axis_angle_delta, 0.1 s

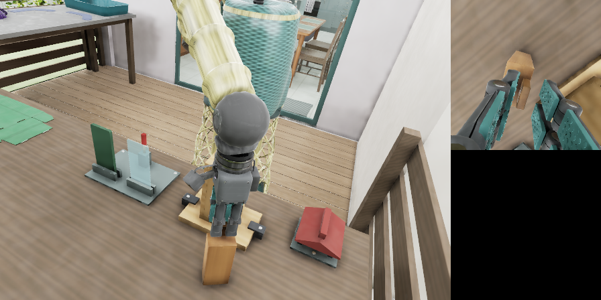R 906 64 977, 1 0 -100, -95 -32 0, 27. Camera 1294 88 1413, -82 -9 -56, -19 97 12

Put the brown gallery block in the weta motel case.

position: 0.1 0.1 -0.8; rotation: 0.20 -0.98 0.09 0.2
